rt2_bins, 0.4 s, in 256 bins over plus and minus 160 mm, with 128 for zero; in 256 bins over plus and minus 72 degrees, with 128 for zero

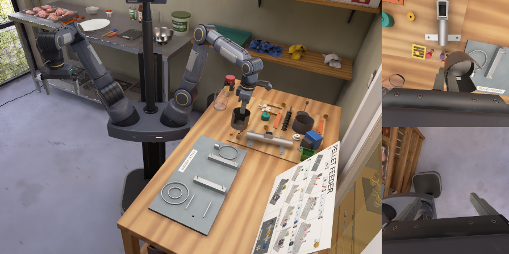R 296 -339 250, 0 0 -100, 0 -100 0, 110. L 298 459 173, 0 -1 -100, 92 -38 1, 5. Base. Camera 1352 140 910, -78 6 -62, 4 100 5

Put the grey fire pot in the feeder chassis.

0 131 125 127 128 128 128 0 131 125 128 128 128 128 255 152 111 117
